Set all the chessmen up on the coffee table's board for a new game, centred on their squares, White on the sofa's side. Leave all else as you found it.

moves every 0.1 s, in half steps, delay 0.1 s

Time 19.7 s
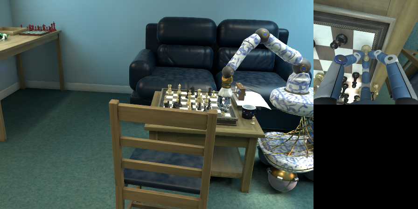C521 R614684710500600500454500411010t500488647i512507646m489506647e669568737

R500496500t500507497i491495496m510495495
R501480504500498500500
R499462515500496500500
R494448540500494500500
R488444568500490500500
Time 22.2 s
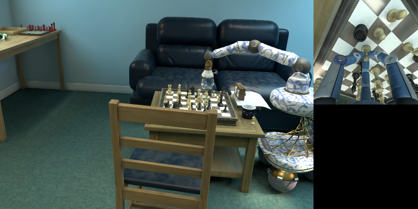C521 R599679800501600500506500400009t500488646i512507646m490506647e673593777

R500510500
R500520500
R500522500
R500518500t500505497i493496496m507496496
R500514500t500502499i498499499m502499499
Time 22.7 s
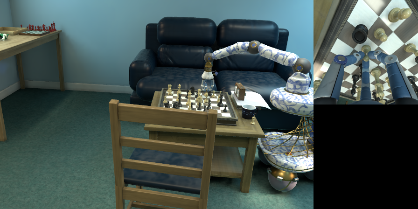C521 R599682800500600500506500400009t500488646i512507646m490506647e673594777

R500508500t500499500i501500500m499500500
Rt500499500i501501500m499501500
Rt500498500i502501500m499501500
Rt500498500i502501500m498501500
Rt500494500i505503500m494503500
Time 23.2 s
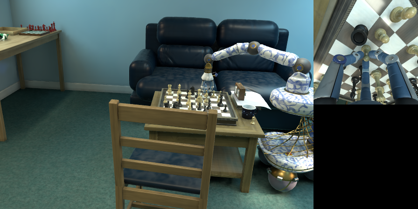C521 R599684800500600500506500400013t500486646i514508646m488507647e673595777

Rt500494500m494503500
Rt500495500i502501500
R500498500i501500500
R500486500
R501472503t500497500i502501500m498502500
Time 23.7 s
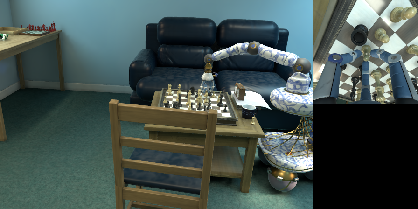C521 R599684800500600500506500400025t500479646i518510646m482510647e673595777

R507452509500504500500t500493500i506504500m494504500e516474508
R515442516500510500500
R530456530500518500500m496502500
R540482542500524500500
R537506539498520499500
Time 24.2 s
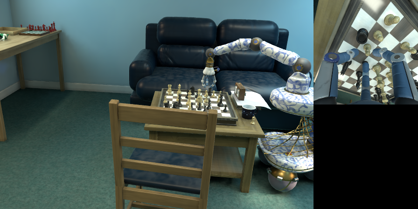C521 R602673804500600501498501400038t500473646i523514646m476514647e677588779

R523516523498512499500
R511516510500506500500
hold
hold
hold
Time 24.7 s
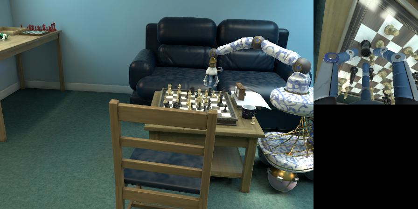C521 R608675809500600500488500401039t500472646i524514646m476514647e681587783

R498512499
R498524499
R500526500
R500522500t500503500i498499500m503498500
R501516498t500505500i496498500m505497500
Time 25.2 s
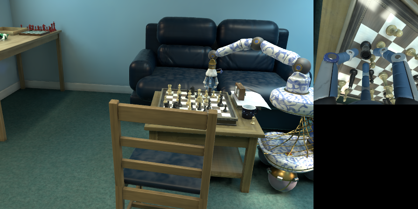C521 R608679809500600500488500401039t500472646i524514646m476514647e680589783

R500510500m505497500
R500504500t500505500i496498500m505497500
Rt500505500i496497500m505497500
Rt500505500i496497500m505497499
Rt500502500i496497500m505497499
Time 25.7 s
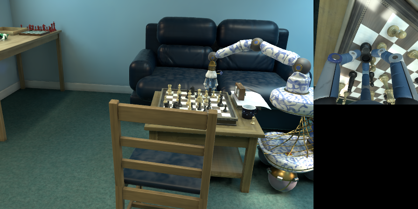C521 R608682809500600500488500401026t500479647i519511647m482510647e679590783

Rt500503499i496498498m505498498
Rt500506497i492496496m508495496
R500496500t500508496i490495495m510494494
R501480498
R501458496
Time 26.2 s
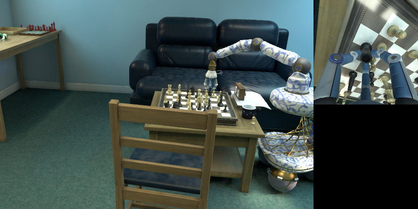C521 R608682809500600500488500401023t500481646i518510646m484509647e679590783

R504430484500502500500
R505410470500504500500
R506408447500506500500
R508418431498508499500
R510432414499512497500
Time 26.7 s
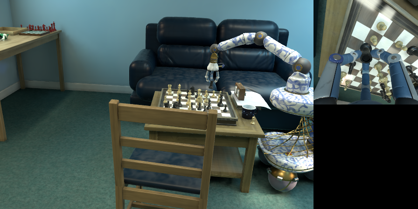C521 R609664803499600501485500401022t500481646i518510646m484509646e683576779

R511448404499512497500
R513464394498512499500e516448461
R514474392500514500500e514454461
R512484390500514500500
R513492388498514499500
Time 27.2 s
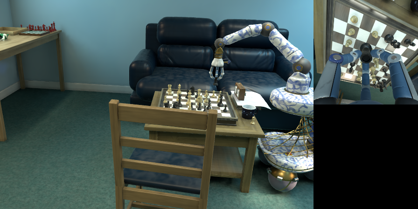C521 R612651777499600501474500403022t500481646i518510646m484509646e688561769

R515498388499514497500
R515502388499514497500
R514508390498514499500
R514512390498514499500
R514520392498514499500
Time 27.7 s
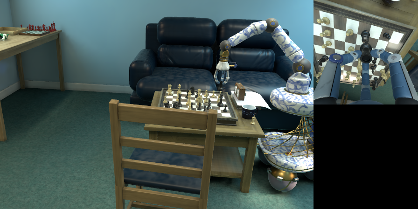C521 R615651748500600501462500408022t500481646i518510646m484509646e688553756

R513526394500514500500m509495496
R512540398500514500500
R511554406498512499500
R510572425498510499500
R509582441499506502500
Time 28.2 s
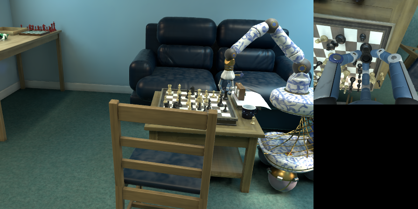C521 R618660720500600500450501413022t500481646i518511646m484509646e682554743

R505574463499504502500
R504558484
R501532496
hold
hold
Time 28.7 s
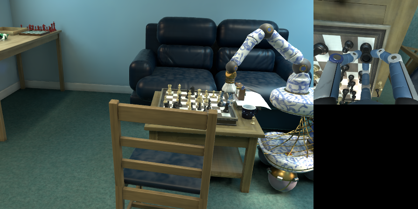C521 R619677712500600500447500415022t500481646i518511646m484509646e674561738

hold
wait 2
R500510500
R499518502
R499522502e489514507
R502518501t500505498i492496496m507496497
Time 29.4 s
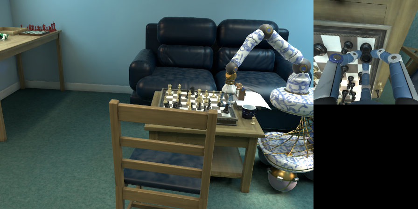C521 R619679712500600500447500415022t500481646i518511646m484509646e674562738

R502514501t500502499i497499499m502499499
R500508500t500499500i501500500m499500500
Rt500499500i501501500m499501500
Rt500498500i502501500m499501500
Rt500498500i502501500m498501500
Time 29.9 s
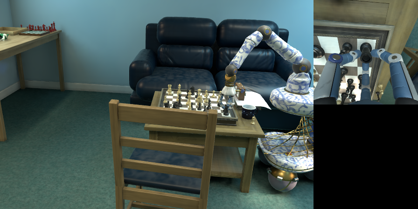C521 R619682712500600500447500415026t500480646i519511647m483510647e672564739

Rt500494500i505503500m494503500
Ri504502500m494503500
Rt500496500
R502496501t500503500i497498500m503499500
R503480499i496497500
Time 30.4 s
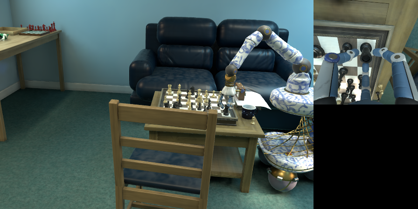C521 R619682712500600500447500415037t500474646i524514647m477513647e672564739

R509460499t500504500i496497500m504498500
R534446495501498503500i496498499m504498499
R564448489500496506500t500506498i492496497m508495497
R586478485499496508500t500501500i498499499m502499499
R600514483499496508500i501501501m498501501
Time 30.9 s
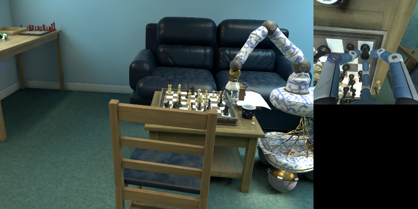C521 R626672711497600500449499414024t500479646i517510646m483510646e681554738

R604536482499496508500
R604542482499494508500
R602544482501494509500
R597546484501496509500
R577544487500498506500
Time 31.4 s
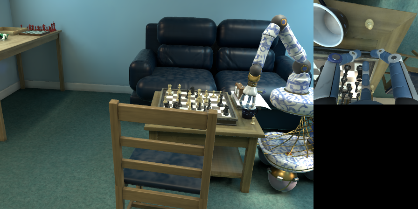C521 R652681706488599500453494412026t500479646i518511646m482511647e690545726

R548538492
R520524497
R506508500
hold
R500500500500498500500
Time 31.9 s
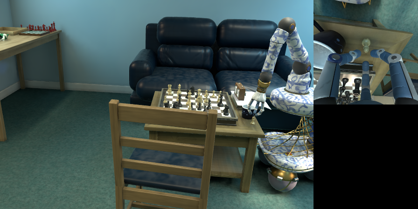C521 R663688704485599499454492412026t500479646i518511647m482511647e693547705

hold
hold
R501514498500502500500
R501530496e491530443
R501534496e490534439
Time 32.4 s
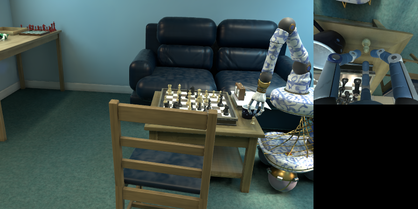C521 R664689704485599499454492411026t500479646i518511647m482511647e692548704

R501526498t500502500i498498500m503498500e491530454
R499518502t500504500i496497500m505497500e493520472
R499510502t500504500e497512484
R500504500t500504500i496498500m505497500e499506491
Rt500504500i496498500m505497500e501502498
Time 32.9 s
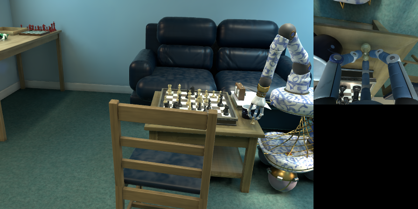C521 R664696703485599499454492412019t500482646i515509647m485508647e690555693

R500500500500502500500t500504501i496498500m505497500
Rt500504501i495497500m505497500
Rt500501499i497498498m504498498
Rt500504497i493496496m508495495
Rt500507495i490494493m511494492
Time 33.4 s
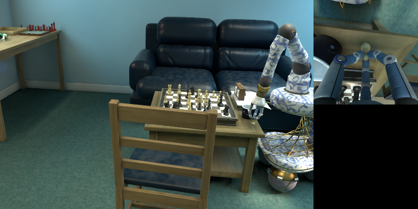C521 R664696703485599499453492412011t500486648i512507648m489506648e690555693

Ri491495495m510495494
R500496500
R500480500
R497462501t500506497i493496496m508496496
R494440506500498500500t500504498i494497497m506497497
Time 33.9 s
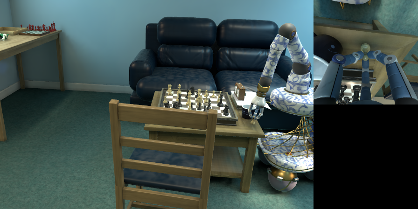C521 R664695703485599499453492412009t500486646i511506646m490505646e690553695

R486424514e528438640
R475412527499498502500t500505497m507496496e540444648
R469410538500496500500t500506498i492496496m508496496e552456632
R460416551500494500500t500507497i491495495m509495495
R451428559
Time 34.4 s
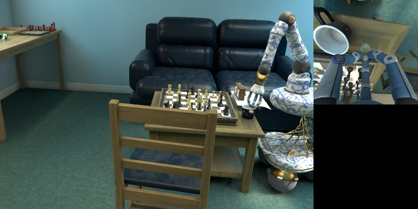C521 R659674709484599500455492411010t500486646i511506646m490505646e700539726

R444440567498496499500
R439452574500494500500
R436462577500494500500
R433470580500494500500t500506497i492496496
R432476582500494500500t500505498i494497497m507497497
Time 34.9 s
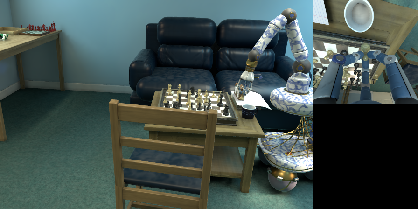C521 R645659727485599499459492409009t500486646i511506646m490505646e708537743

R433482584500494500500i493496496m508496496
R433486584502494501500t500506497i492495496m509496495
R431490584501494503500t500507497m509495495
R431494584501494503500
R431498584499494502500i491495495
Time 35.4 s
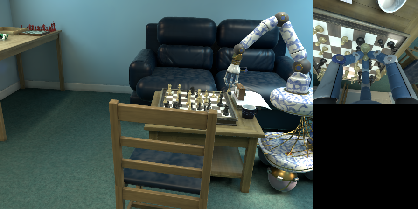C521 R627654749485599497464492407010t500486646i512506646m490505646e702544756

R431500585502494501500
R431502584502492501500
R429506583501494503500
R431510584501494503500
R432518582501494503500
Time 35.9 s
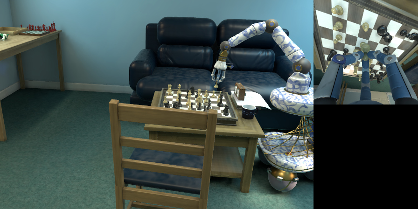C521 R609655772486599496470492405009t500486646i511506646m490505646e692558769

R432524582501494503500
R433534578501494503500
R437544575502494501500
R445562565502496501500
R456578552501496503500
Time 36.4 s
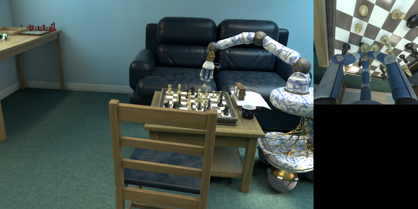C521 R592662793486599495476492403009t500486646i511506646m490505646e678581776

R471576534
R484562515
R492538504
Rt500505498i494496497m506497497
R498502499i495496497
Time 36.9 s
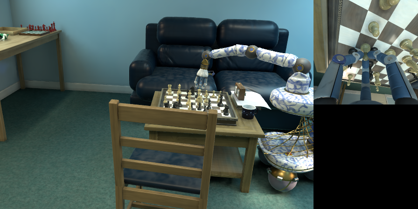C521 R586679801485599495478492403009t500486646i511506646m490505646e670602775

hold
hold
R500506500
R503514499
R503518499
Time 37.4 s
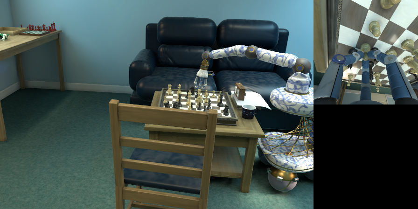C521 R586679801485599495478492403010t500486646i512506646m490506646e670603775

R503516499t500505498m505497498
R500514500t500502499i498499499m502499499
R500510500t500499500i501500500m500500499
Ri501500500m499500500
Rt500498500i502501500m499501500
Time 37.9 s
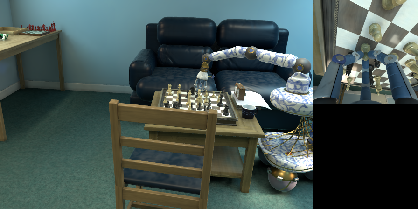C521 R586683801485599495478492403011t500485646i512507646m489506647e670604775

Rt500498500i502501500m498501500
R500500500t500496500i503502500m497502500
Rt500495500i504503500m494504500
Ri504503500
hold
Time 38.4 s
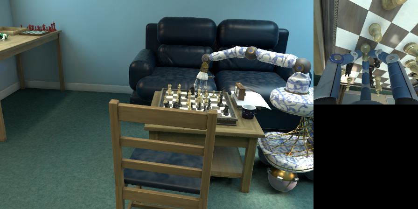C521 R586684801485599495478492403020t500481646i516508646m485508647e670604775

R501492498t500497500i504502500m496502500
R499474496500504500500t500493500i506504500m493504500
R498454482499514497500
R495440460498530495500
R493440438496542492500
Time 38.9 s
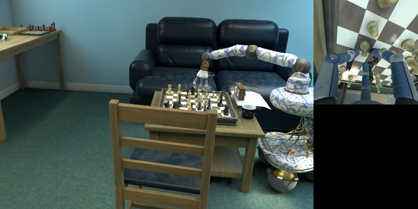C521 R586679800485599496474492404036t500473646i523513646m477513647e670600775

R491450424495552490500
R490464417495560490500
R489472413497562490500
R490480411498562489500e482488451
R489486413498564489500
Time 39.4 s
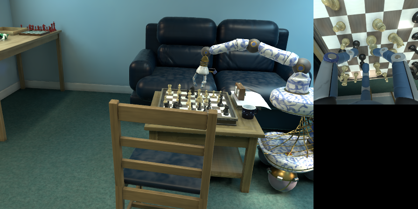C521 R583667780491600498431492428040t500472646i524514646m476514647e667589764

R489494413499564491500
R491504414499562491500
R492520429501552492500
R493536455499534496500
R497536478501518498500
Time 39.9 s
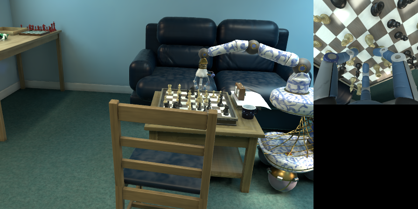C521 R581667758499600500403499474040t500472646i524514646m476514647e661590751

R500520494
hold
hold
hold
R501520498
